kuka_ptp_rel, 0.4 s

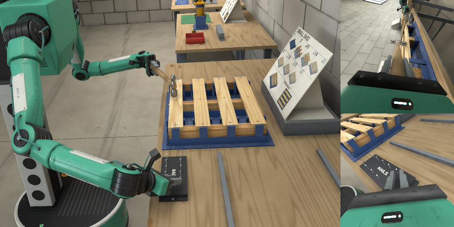R joints 12 46 10 61 -77 73 -85, 599 -591 44, 62 63 -47, 71 -70 0, 14. L joints -5 24 0 109 109 -60 13, 505 183 138, 39 -92 1, 0 -1 -100, 32. Torso joints 644. Base. Camera 647 -1528 749, -5 89 -45, 100 2 -6

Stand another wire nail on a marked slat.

L: PTP_REL {A1 0.56, A2 1.19, A3 0.49, A4 3.10, A5 -0.37, A6 1.12, A7 3.67}
L: GRIP(0.0)
